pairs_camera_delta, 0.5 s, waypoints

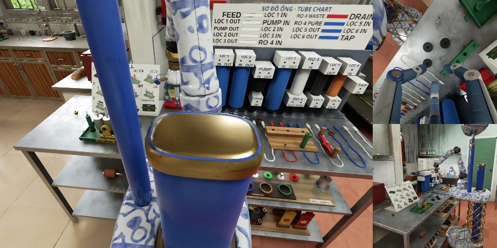R -45 -106 855, -1 80 59, -11 -59 80, 40, tips 0 -28 147, 24 14 147, -24 14 147. Base. Camera 649, 0 -80 -59

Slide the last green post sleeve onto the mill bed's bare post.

position x=+206 y=+16 z=-22 rotation rx=-0.1 ry=+16.0 rz=+10.8 grip=+1 thumb thumb_x=+0 thumb_y=+0 thumb_z=+0 index index_x=+0 index_y=+0 index_z=+0 middle middle_x=+0 middle_y=+0 middle_z=+0
